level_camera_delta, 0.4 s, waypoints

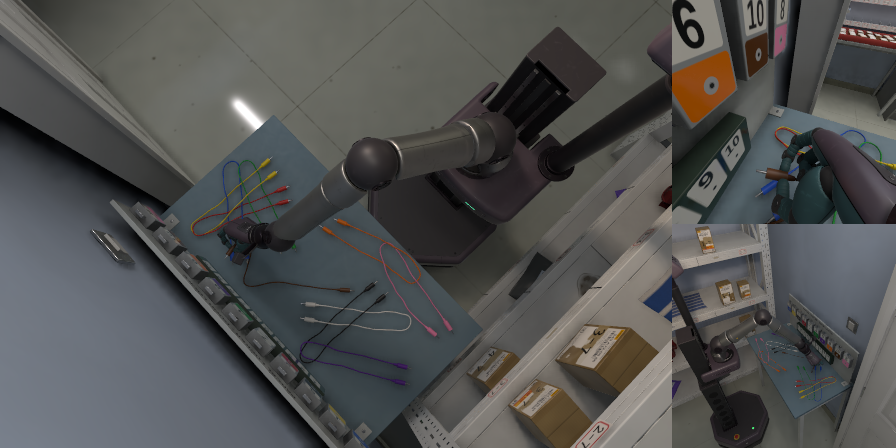R -283 1410 148, -28 87 -40, -71 9 70, 1, tips 17 35 106, 22 56 108, 6 45 63, -10 43 56, -22 42 51. Base. Camera 1497, 0 99 15, 100 0 0

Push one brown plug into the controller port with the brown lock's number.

R475504485499508499499t503506497i498495497m500500500r500500500l500500500 B500500500
